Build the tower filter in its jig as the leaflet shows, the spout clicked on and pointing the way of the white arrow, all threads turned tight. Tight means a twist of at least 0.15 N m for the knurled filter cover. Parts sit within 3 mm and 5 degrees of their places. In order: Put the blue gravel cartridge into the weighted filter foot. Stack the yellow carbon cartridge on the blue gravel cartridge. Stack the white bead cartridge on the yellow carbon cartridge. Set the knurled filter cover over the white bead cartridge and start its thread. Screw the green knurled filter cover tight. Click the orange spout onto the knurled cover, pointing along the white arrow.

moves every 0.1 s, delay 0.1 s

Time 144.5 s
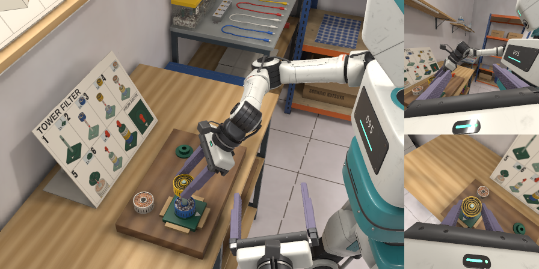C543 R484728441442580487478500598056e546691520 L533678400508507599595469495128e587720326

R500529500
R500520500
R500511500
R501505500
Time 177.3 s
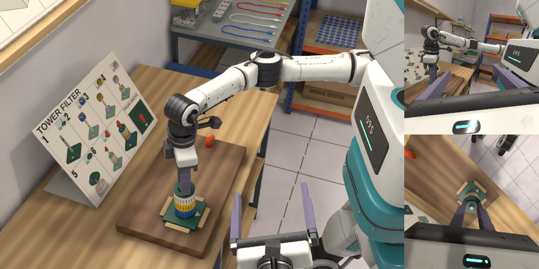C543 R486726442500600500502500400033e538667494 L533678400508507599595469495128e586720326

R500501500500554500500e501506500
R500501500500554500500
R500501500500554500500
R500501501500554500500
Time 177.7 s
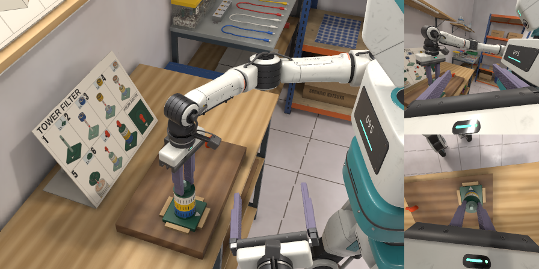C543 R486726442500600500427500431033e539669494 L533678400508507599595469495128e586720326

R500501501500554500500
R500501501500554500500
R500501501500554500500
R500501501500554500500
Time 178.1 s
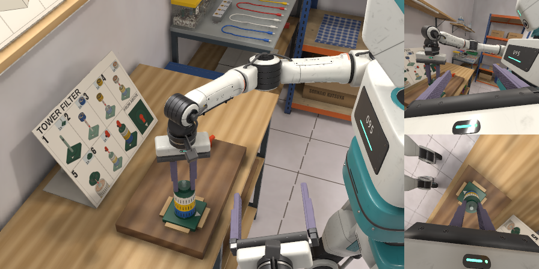C543 R486726442500600500400500497033e539670494 L533678400508507599595469495128e586720326

R500501501500554500500
R500501501500554500500
R500501500500554500500
R500501500500554500500e500506498
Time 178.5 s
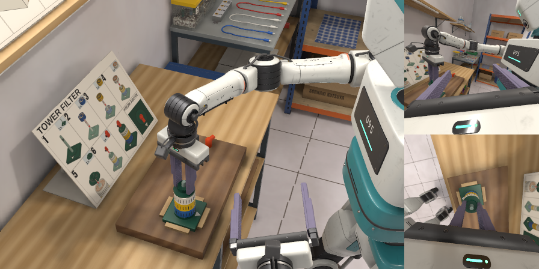C543 R486726442500600500438500578033e539670494 L533678400508507599595469495128e586720326

R500501500500554500500
R500501501500554500500
R500501500500554500500
R500501500500554500500
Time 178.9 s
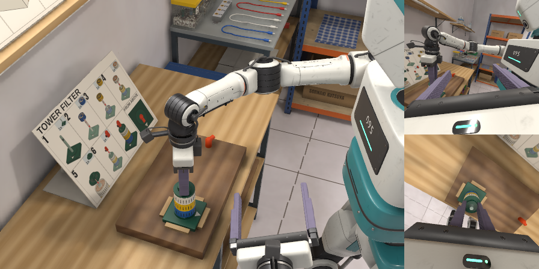C543 R486726442500600500516500599033e539672494 L533678400508507599595469495128e586720326

R500501500500553500500
R500501500500553500500
R500501500500554500500
R500501500500554500500
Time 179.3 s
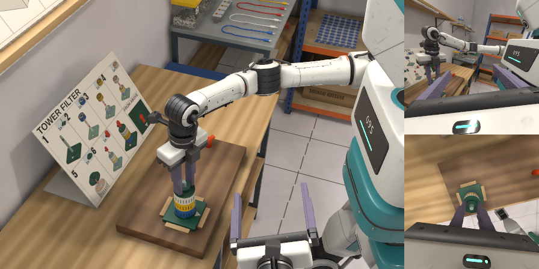C543 R486726442500600500577500564033e539673493 L533678400508507599595469495128e586720326

R500501500500554500500e501507497
R500501500500554500500
R500501500500554500500
R500501500500550500500
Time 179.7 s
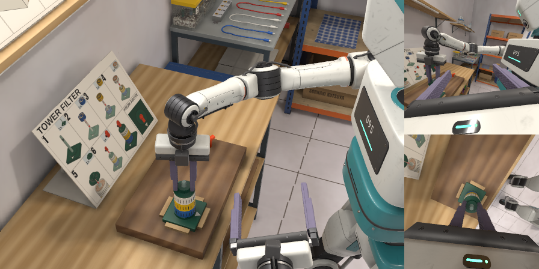C543 R486726442500600500597500476033e539676492 L533678400508507599595469495128e586720326

R500501500500531500500
R500501500500511500500
hold
hold
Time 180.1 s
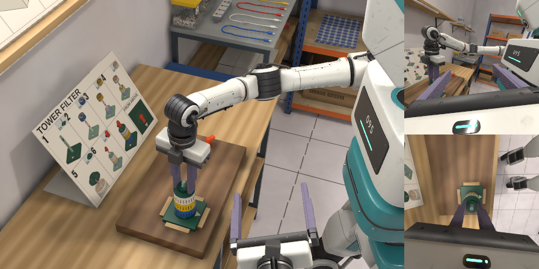C543 R486726442500600500587500450033e539676492 L533678400508507599595469495128e586720326

R500501500500499500512
R500500500500496500500
R500500500500479500500
R500500500500460500500
R500499500500451500500
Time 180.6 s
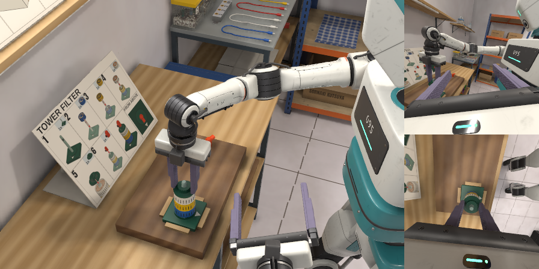C543 R486726442500600500598500480045e539676492 L533678400508507599595469495128e586720326

R499499500500450500500
R500500500500450500500
R500500500500450500500
R500500500499450500500
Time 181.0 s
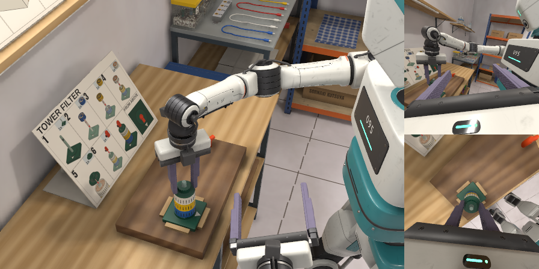C543 R486726442500600500584500554045e539674493 L533678400508507599595469495128e586720326

R500500500500450500500
R500500500500450500500
R500499499500450500500
R500500500500450500500e500499501
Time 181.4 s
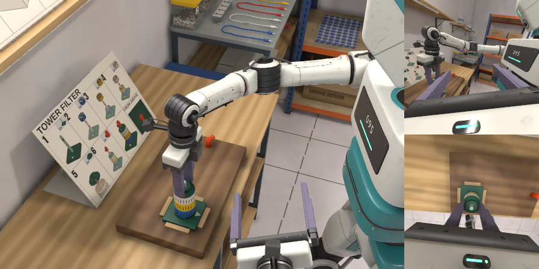C543 R486726442500600500523500597045e539672494 L533678400508507599595469495128e586720326

R499500500500450500500
R500500500500450500500
R500500500500450500500
R500500500500450500500
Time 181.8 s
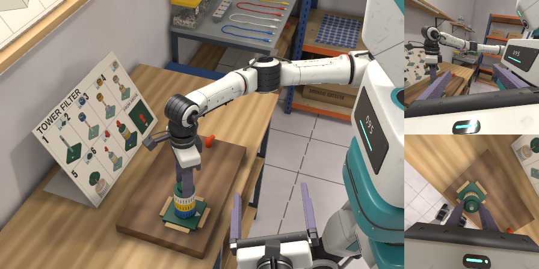C543 R486726442500600500449500586045e539671494 L533678400508507599595469495128e586720326

R500500500500450500500
R500500500500450500500
R500500500500454500500
R500500500500471500500
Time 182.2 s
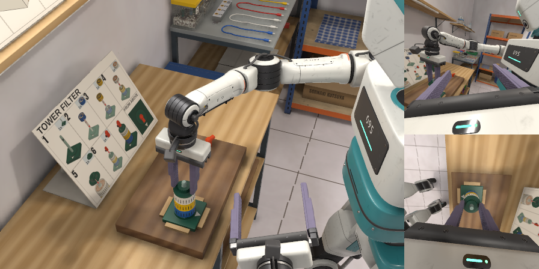C543 R486726442499600500404499528045e539670495 L533678400508507599595469495128e586720326

hold
hold
R500500500500500499460
R500500500500500499460
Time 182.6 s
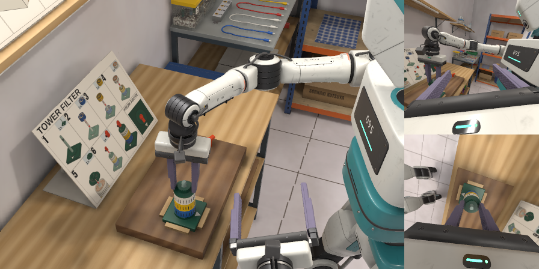C543 R486726442500600500402500519045e539670494 L533678400508507599595469495128e586720326

R500500500500500500460
hold
R500500500500501500490
R500500500500500501490
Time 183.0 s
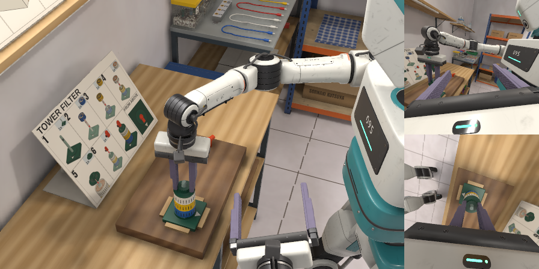C543 R486726442500600500402500520032e539669494 L533678400508507599595469495128e586720326

R500500500500503501490
R500500500500522500500
R500501500500542500500e500506498
R500501500500551500500
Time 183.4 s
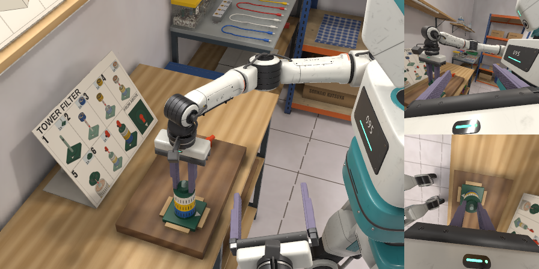C543 R486726442500600500414500551032e539671494 L533678400508507599595469495128e586720326

R500501500500552500500
R500501500500552500500
R500501500500552500500
R500501500500552500500
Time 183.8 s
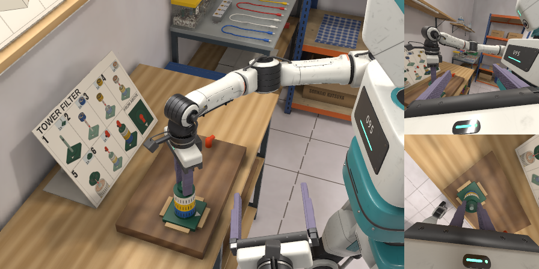C543 R486726442500600500476500597032e539672494 L533678400508507599595469495128e586720326

R500501500500552500500
R500501500500552500500
R500501500500552500500
R500501500500552500500
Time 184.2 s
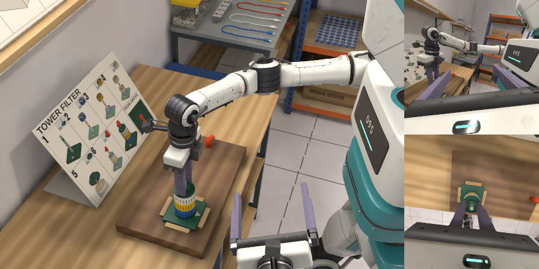C543 R486726442500600500544500590032e539673494 L533678400508507599595469495128e586720326

R500501500500548500500
R500501500500530500500
R499501501500512500500
hold
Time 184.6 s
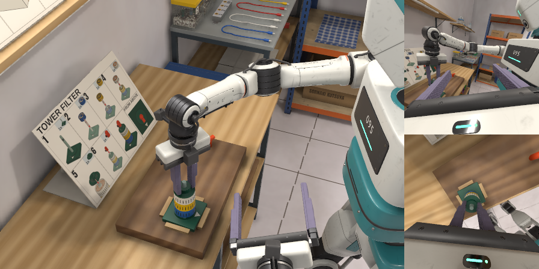C543 R486726442500600500584500554032e539674493 L533678400508507599595469495128e586720326

hold
R499501501500503500519
hold
hold
hold
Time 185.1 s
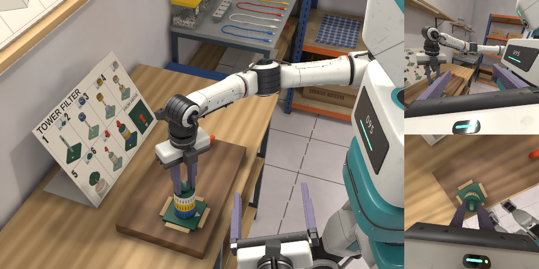C543 R486727442500600500585500553049e539674493 L533678400508507599595469495128e586720326

R500500500500501500500
hold
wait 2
R501488502500496500500e499497499
R502476506500492500500e499490504
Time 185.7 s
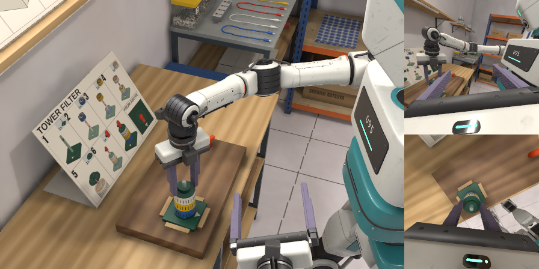C543 R486726442500600500585500553051e539673493 L533678400508507599595469495128e586720326

R504471518500484500500e499480520
R507473532500476500500e501476536 Le499500500
R510484543500469500500e504480547
R513497549500464499500e510490554
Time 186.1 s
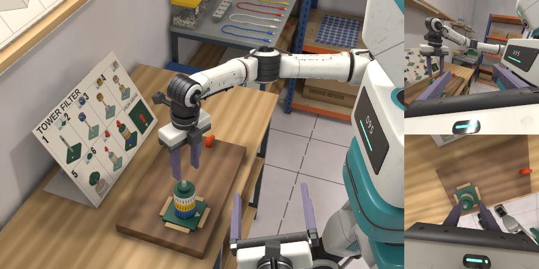C543 R488714452499600500566501575051e539665508 L533678400508507599595469495128e586720326

R514507552500461499500e513494553
R513512551500459499496
R513516550500458499500
R513519549500457499494
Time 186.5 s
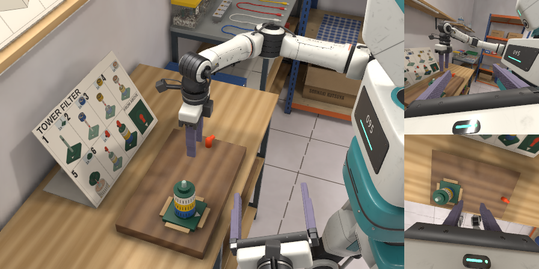C543 R494718475499600500511500599050e547665531 L533678400508507599595469495128e587720326

R512522548501458499500
R512524547501460499500
R512526546500462500500
R511528543500466500500
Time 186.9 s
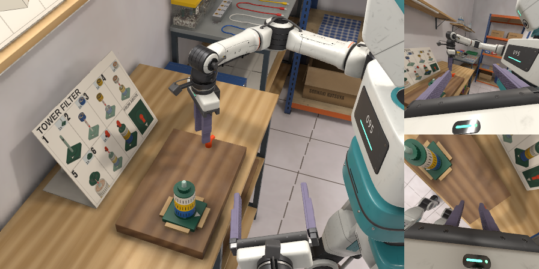C543 R499728496500600500451500587045e558670547 L533678400508507599595469495128e587720326

R509527535500473499500
R506524526500481499500
R503515514500489500500
R501506505
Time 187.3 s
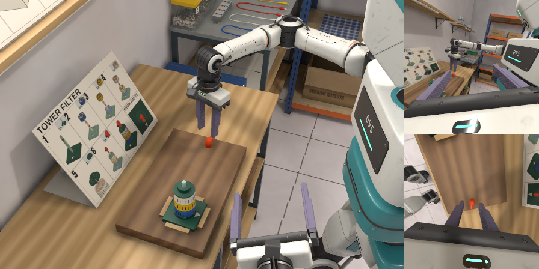C543 R503739510501600500423501563045e565674553 L533678400508507599595469495128e587720326

R500502501
R500501500
hold
hold
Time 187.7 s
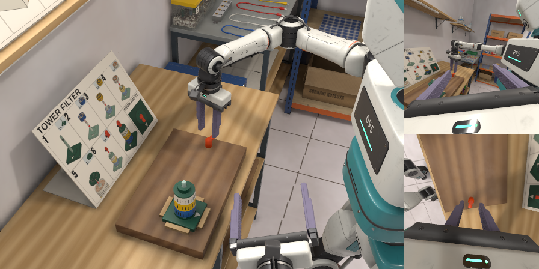C543 R503740511500600500422500562045e565674554 L533678400508507599595469495128e587720326

R500508500
R501516499501500500500
R501521499
R500522499500501501500
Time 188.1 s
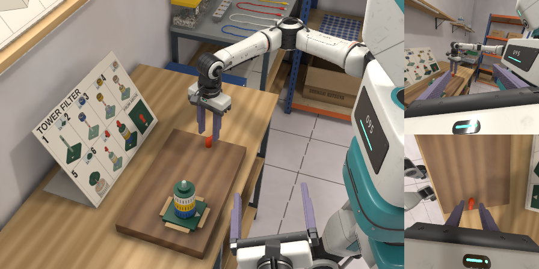C543 R503746510500600501422500562045e565676553 L533678400508507599595469495128e587720326

R500521500
R500516500
R500509500
R500503500
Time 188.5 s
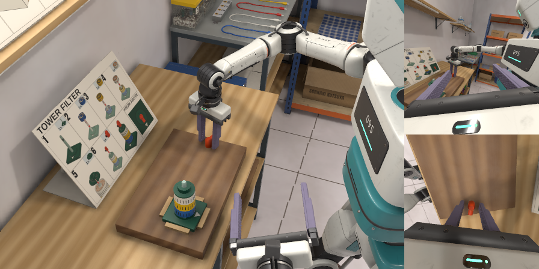C543 R503752510500600500422500563045e565679553 L533678400508507599595469495128e587720326

hold
R500500500500500500460
R500500500500500500460
R500500500500500500460
hold
R500500500500500500460
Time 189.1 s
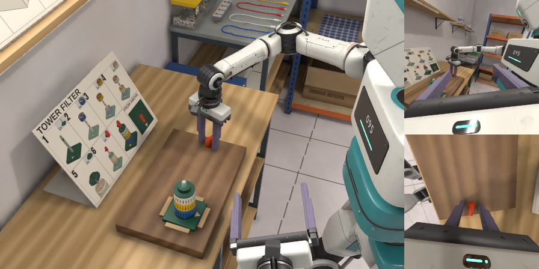C543 R503753510500600500422499563033e565679553 L533678400508507599595469495128e587720326

R500500500500500500478
hold
hold
R499488497500502500500
R498475493500505500500
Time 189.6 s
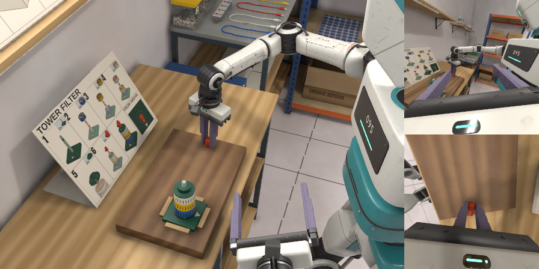C543 R503752510500600501423500563021e565678553 L533678400508507599595469495128e587720326

R496464482500511500500
R493460471500517500500
R491462463500522499500
R489467459500524499500e475485472
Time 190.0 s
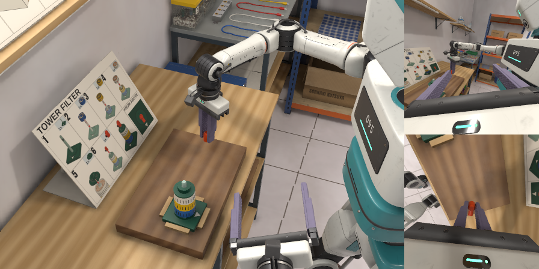C543 R501736501499600500437499578021e558673546 L533678400508507599595469495128e587720326

R489471456500526500500e475483469
R489473454500527501500e476486466
R488476452500528501500
R487478451500528500500
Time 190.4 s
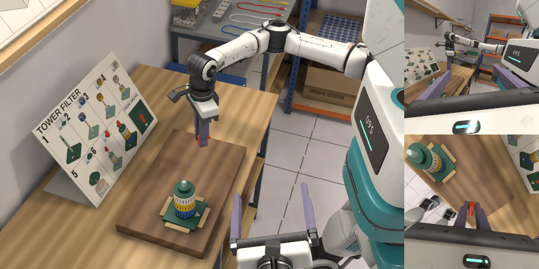C543 R496724481500600500473499596021e547667531 L533678400508507599595469495128e586721326

R487481450500527500500
R487483450500526501500
R487486449500525501500
R488490450499522501500
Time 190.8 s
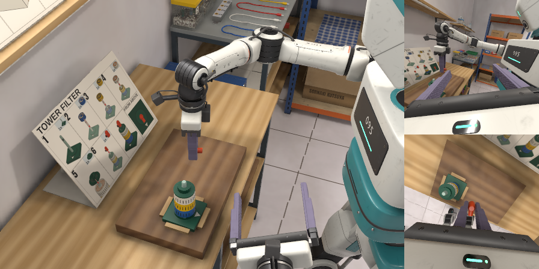C543 R490715458501600501514499599021e540662508 L533678400508507599595469495128e586721326

R490498458500516501500
R492504470500511501500
R495505484
R497503495499502501500
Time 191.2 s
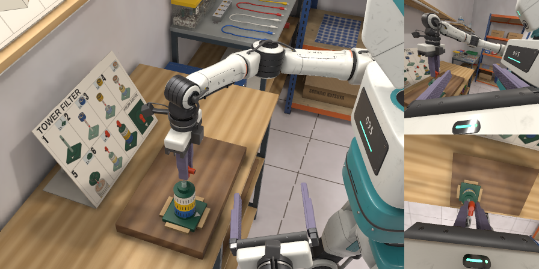C543 R486715442501600501536499593021e539660493 L533678400508507599595469495128e586721326

hold
hold
hold
R500505501
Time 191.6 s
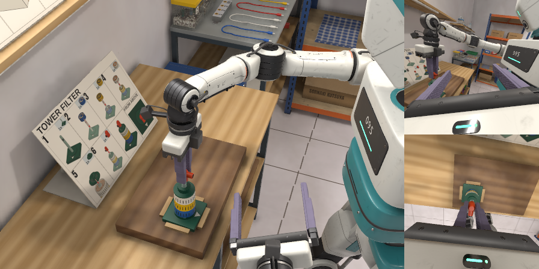C543 R486715442500600500537500593021e539661493 L533678400508507599595469495128e586721326

R500509502
R500510501
R500510500
R500509500
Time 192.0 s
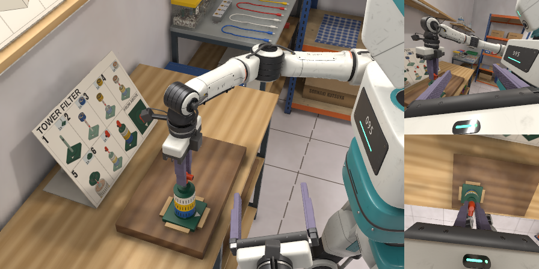C543 R486719442500600500536500593021e539663494 L533678400508507599595469495128e586721326

R500507500
R500507500
R500509500
R500512500
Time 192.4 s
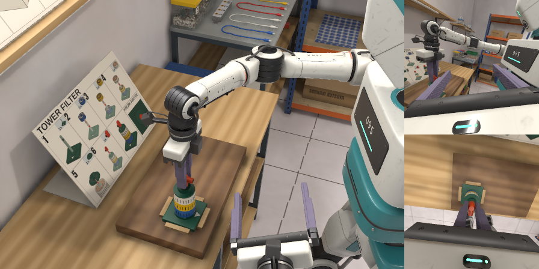C543 R486720442499600500536500593021e539664495 L533678400508507599595469495128e586721326

R500514500
hold
hold
hold
R500507500
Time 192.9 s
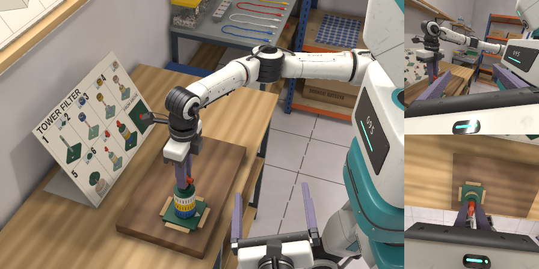C543 R486721442499600500537500593021e539664495 L533678400508507599595469495128e586721326

R500501500
R500499500
hold
R500498500
hold
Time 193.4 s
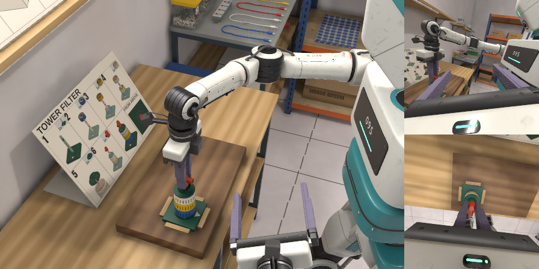C543 R486721442500600500537500593021e539664495 L533678400508507599595469495128e586721326

hold
R501498500500499500519
hold
hold
R500498500
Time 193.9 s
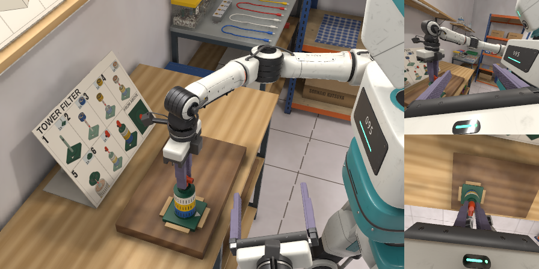C543 R486720442500600500536500593036e539663495 L533678400508507599595469495128e586721326

hold
hold
hold
hold
R500489501501498502504
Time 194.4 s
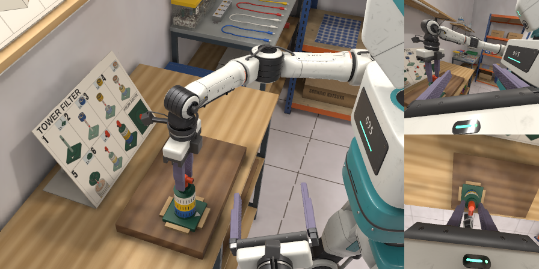C543 R486720442500600500536500593040e539663495 L533678400508507599595469495128e586721326

R501476501502493505531
R504463503503485510500
R508456506504478515540
R515458508502474517540
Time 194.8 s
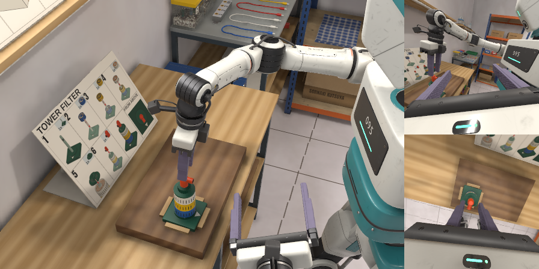C543 R488705443484599503515500599063e540655502 L533678400508507599595469495128e586721326

R521464509500473518540
R529472511499473517540
R536481513497474516526
R534490512497480513500
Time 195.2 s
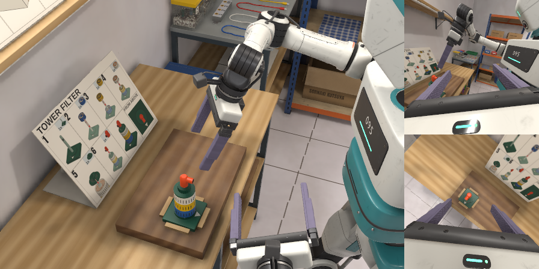C543 R500692448459590489474500597128e546652525 L533678400508507599595469495128e586721326

R526497509498487508500
R515501504499493502500
R505502501499498499500
hold
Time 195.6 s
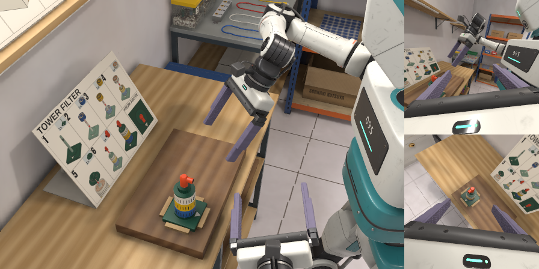C543 R508691451453587482462499592128e550654534 L533678400508507599595469495128e586721326

hold
hold
R500500500500500500500
hold
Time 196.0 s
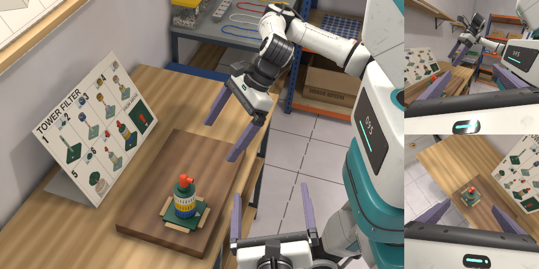C543 R507692451454587481462500593128e550655534 L533678400508507599595469495128e586721326

hold
hold
hold
hold
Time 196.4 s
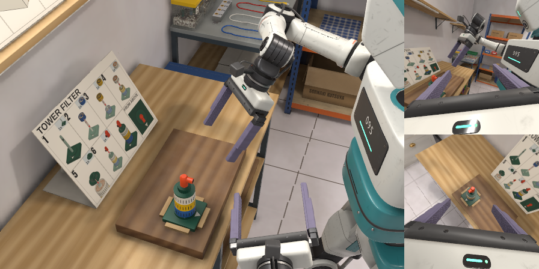C543 R507692451454587481462500593128e550655534 L533678400508507599595469495128e586721326

hold
hold
hold
hold
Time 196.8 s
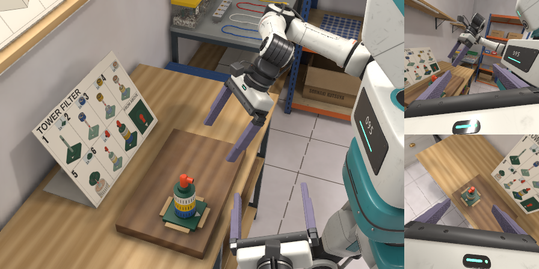C543 R507692451454587481462500593128e550655534 L533678400508507599595469495128e586721326

done
